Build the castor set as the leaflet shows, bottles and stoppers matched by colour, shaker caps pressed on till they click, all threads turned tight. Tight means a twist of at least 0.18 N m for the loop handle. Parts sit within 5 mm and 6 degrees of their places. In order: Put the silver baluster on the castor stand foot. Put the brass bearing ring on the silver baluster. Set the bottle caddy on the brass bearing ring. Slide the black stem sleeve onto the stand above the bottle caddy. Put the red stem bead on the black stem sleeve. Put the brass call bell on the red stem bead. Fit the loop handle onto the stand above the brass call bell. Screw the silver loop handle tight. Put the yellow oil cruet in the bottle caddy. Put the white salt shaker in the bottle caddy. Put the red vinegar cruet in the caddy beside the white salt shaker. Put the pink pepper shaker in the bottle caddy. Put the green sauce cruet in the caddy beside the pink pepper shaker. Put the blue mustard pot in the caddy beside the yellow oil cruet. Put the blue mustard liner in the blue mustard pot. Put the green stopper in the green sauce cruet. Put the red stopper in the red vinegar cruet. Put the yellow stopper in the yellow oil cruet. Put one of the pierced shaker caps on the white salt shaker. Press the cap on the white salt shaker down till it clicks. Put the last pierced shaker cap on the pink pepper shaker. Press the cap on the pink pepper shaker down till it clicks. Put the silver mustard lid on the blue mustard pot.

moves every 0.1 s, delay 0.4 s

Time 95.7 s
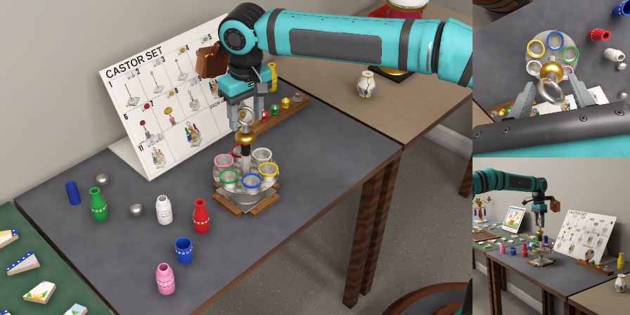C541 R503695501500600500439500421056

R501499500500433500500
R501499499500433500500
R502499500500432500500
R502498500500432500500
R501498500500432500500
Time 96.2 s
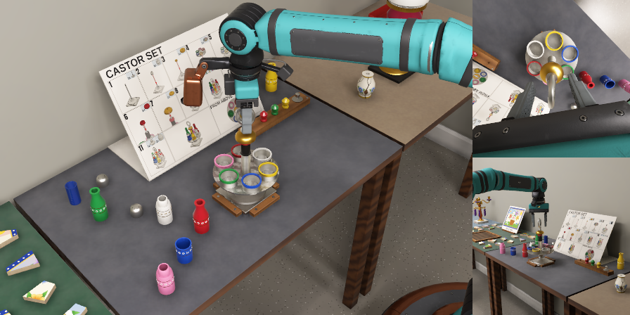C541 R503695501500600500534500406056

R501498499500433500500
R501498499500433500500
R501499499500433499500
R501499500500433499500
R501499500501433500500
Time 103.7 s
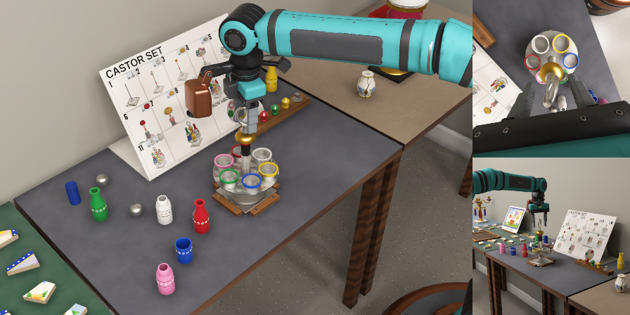C541 R503696501500600501558501418056

R501498500500433499500
R501499499500433499500
R502499499500433500500
R502499499500436500460
R501498500500455500460
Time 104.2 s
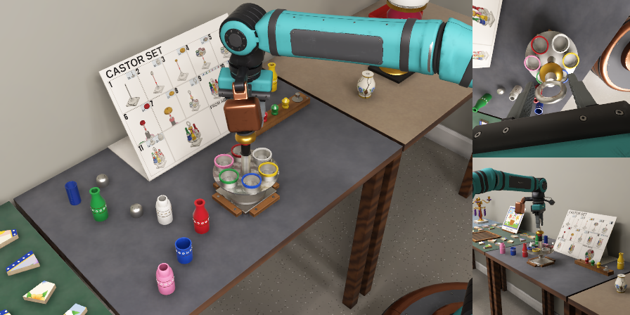C541 R503696502500600500600500506056

R501498500500476500460
R501498500500493500469
hold
hold
R502499499500505500500
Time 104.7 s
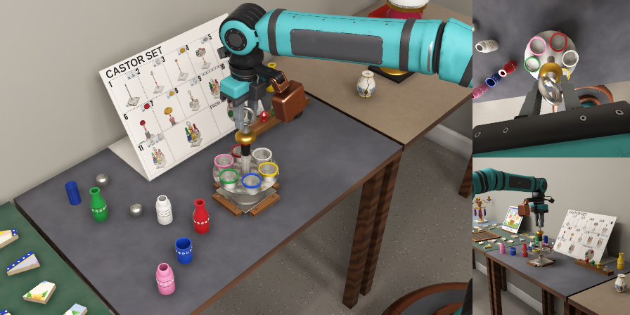C541 R503696501500600500566500576014

R502499499500523500500
R502499500500545500500
R502499500500561500500
R502499500500567500500
R502499500500569500500
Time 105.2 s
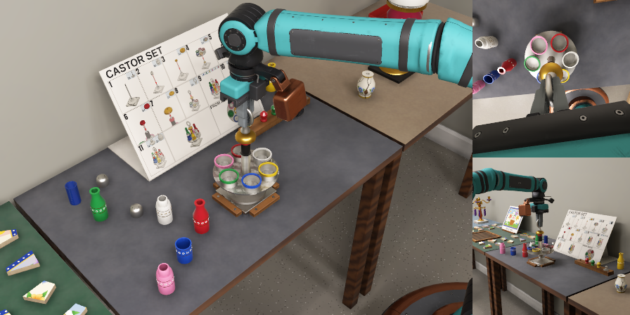C541 R503696501500600500574500567008

R502499500500569500500
R502499500500569500500
R502499500500569500500
R502499500500569501500
R502499500500569501500
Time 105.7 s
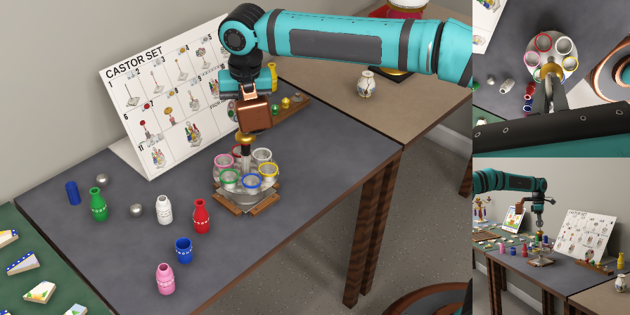C541 R503696501500600500599500485008

R502499500500568501500
R502499500500568501500
R502499500500568500500
R502499500500569500500
R502499500500569500500
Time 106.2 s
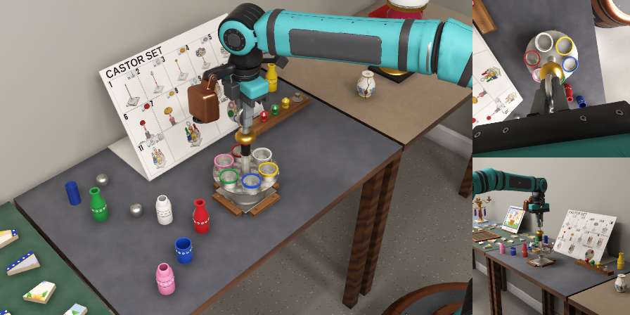C541 R503696501500600500540500408008

R502499500500569500500
R502499499500569500500
R502499499500569500500
R502499499500569500500
R502499500500569500500
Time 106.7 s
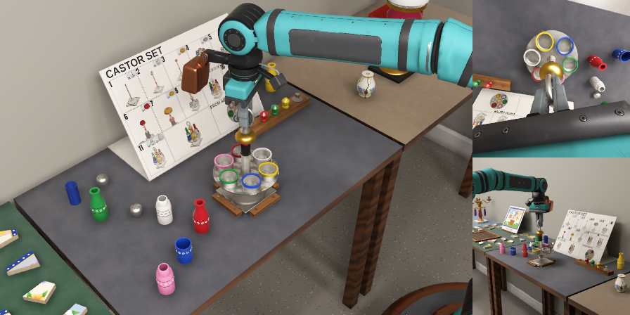C541 R503696501500600500444500417008

R502499500500568500500
R502499500500568500500
R502499500500569500500
R502499499500569500500
R502499499500569500500
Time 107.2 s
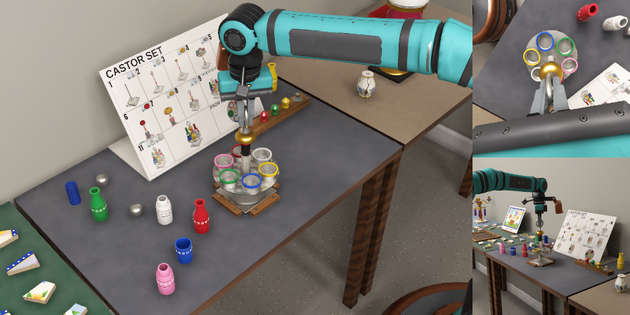C541 R503696501500600500400500505008

R502499499500568500500
R502499500500569500500
R502499500500569500500
R502499500500559500500
R502499500500537500500
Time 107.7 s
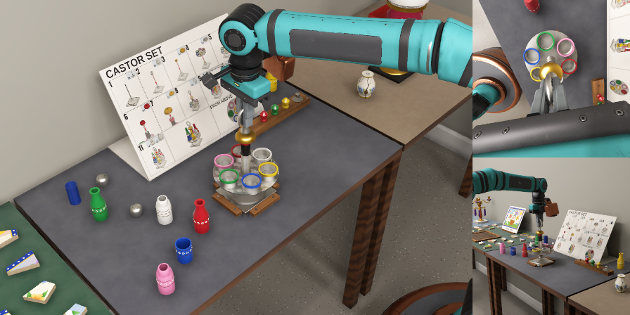C541 R503696501500600500460500592008

hold
hold
hold
R502499499500501500540
R502499499500501500540
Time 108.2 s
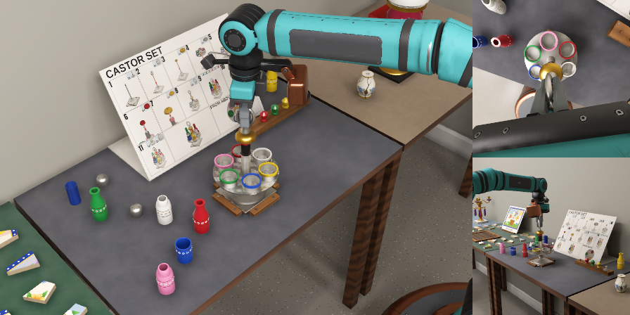C541 R503696501500600500520500598008

R501499499500501500536
hold
R501498500500498500500
R502498500500480500500
R502498500500458500500
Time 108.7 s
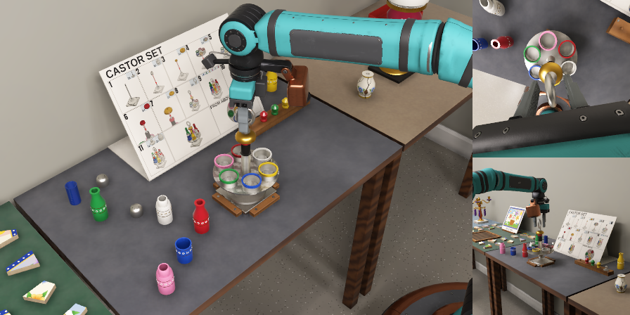C541 R503696501500600500522500598056

R501499500500440500500
R501499499500434500500
R501499499500433500500
R501498499500433501500
R501498500501432501500
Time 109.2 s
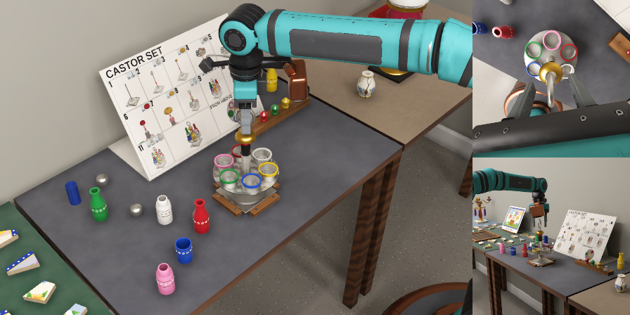C541 R503696501500600500483500599056

R501498500501432501500
R502499499501432500500
R502499499500433500500
R502499500500433500500
R501498500500433500500
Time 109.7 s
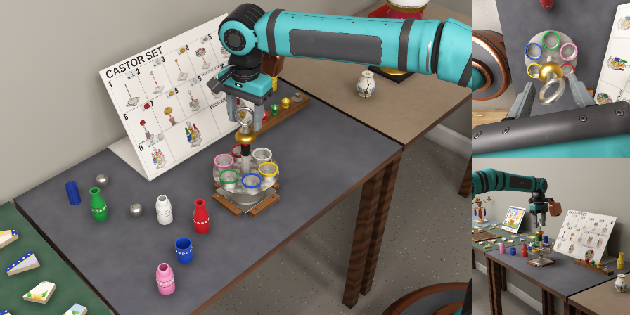C541 R503696502500600500407500538056

R501498500500433500500
R501499499500432500500
R502499500500432500500
R502499500500432501500
R502498500500433501500
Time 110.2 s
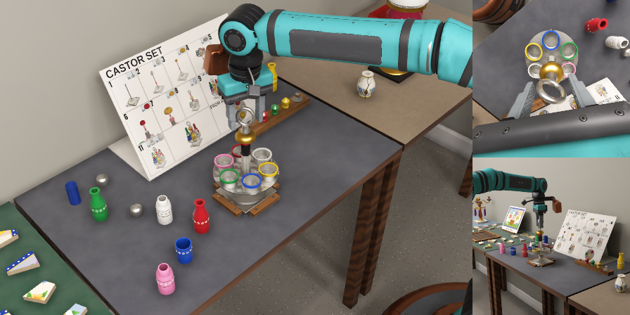C541 R503696501500600500419500442056

R501498499500433500500
R501498499500433500500
R501499499500433500500
R501499500500433500500
R501499500500433500500
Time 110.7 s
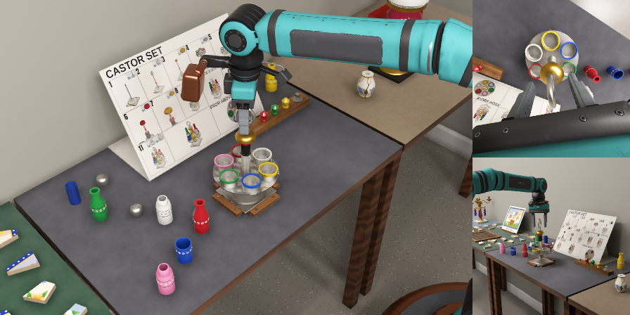C541 R503696501500600501507501400056

R501498500500432499500
R501498500500432499500
R501498500500432500500
R501499499500433500500
R502499499500433500500
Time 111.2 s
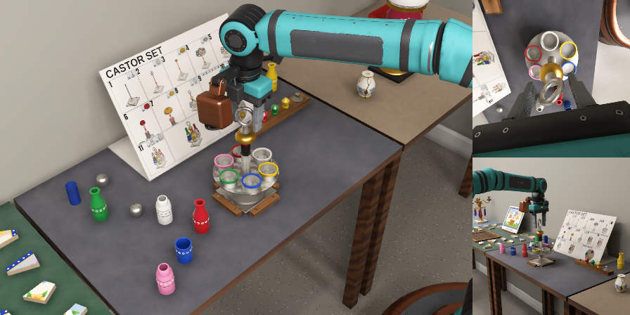C541 R503696501500600501588501453056

R502499499500433499500
R501499500500441499460
R501499500500462500460
R501499500500482500460
R502498499500496500467
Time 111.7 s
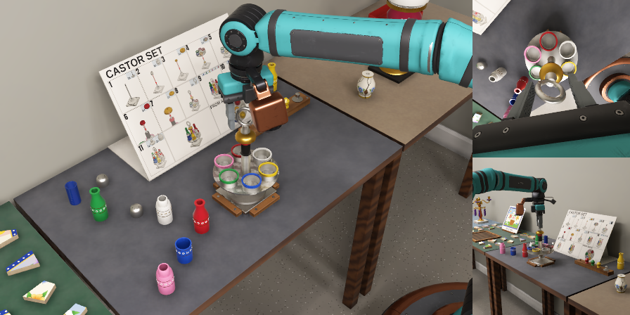C541 R503696501499600500587500550056

hold
hold
R502498500500509500500
R502498500500529500500
R502498500500550500500
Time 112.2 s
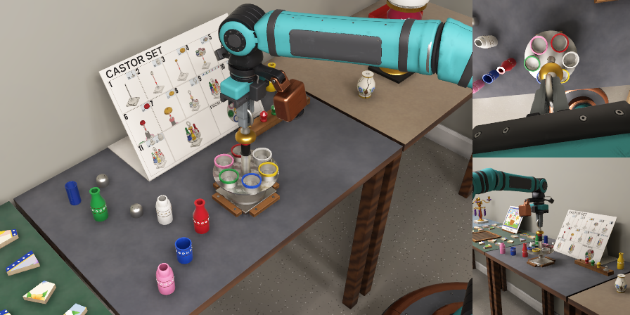C541 R503696501500600500565500576008

R502498500500564500500
R502498500500568500500
R502498500500568500500
R502498500500568500500
R502498500500568500500
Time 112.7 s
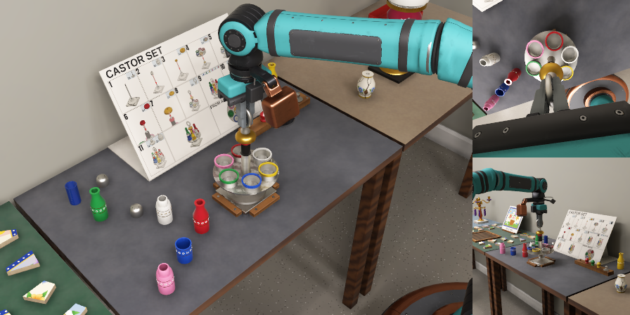C541 R503696501500600500592500539008

R502498500500569500500
R502498500500569500500
R502498500500569500500
R502498500500568500500
R502498500500568500500
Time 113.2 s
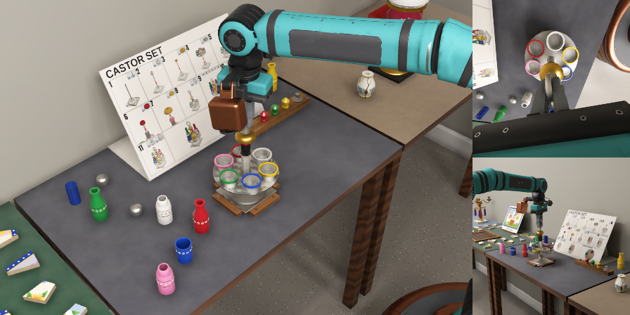C541 R503696501500600500576500434008

R502498500500568500500
R502498500500569500500
R502498500500569500500
R502498499500569500500
R502498499500569500500
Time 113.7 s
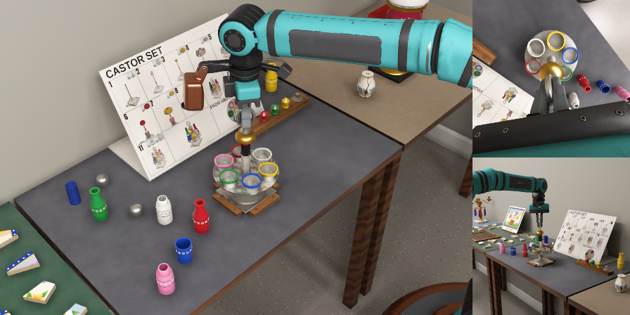C541 R503696501500600500495500400008

R502498499500568500500
R502498499500568500500
R502498499500568500500
R502498499500569500500
R502498499500569500500
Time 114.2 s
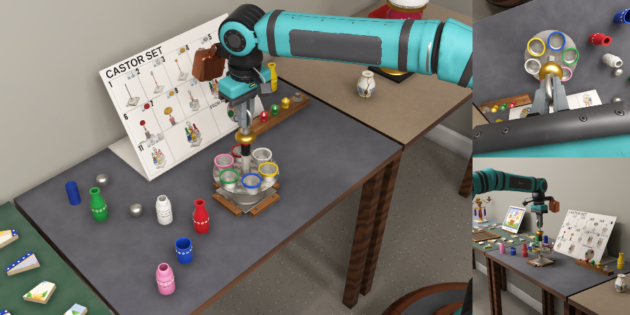C541 R503696501500600500412500452008

R502498499500569500500
R502498499500568500500
R502498499500568500500
R502498499500568500500
R502498499500569500500
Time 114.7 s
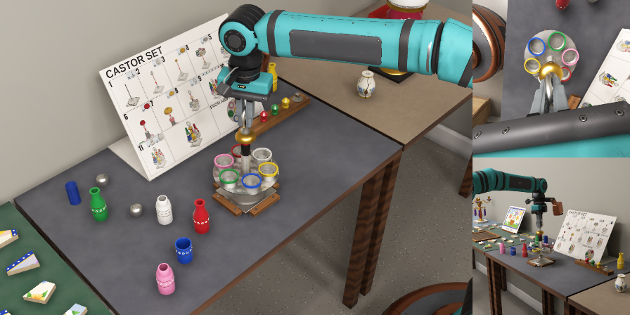C541 R503696501500600500413500549008

R502498499500568500500
R502498499500553500500
R502498500500530500500
hold
R502498500500503500500
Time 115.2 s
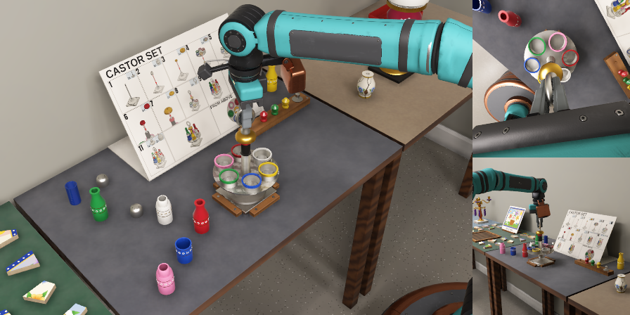C541 R503696501500600500495500600008

hold
hold
R501498499500500500540
R501498499500500500540
R501498499500500500538
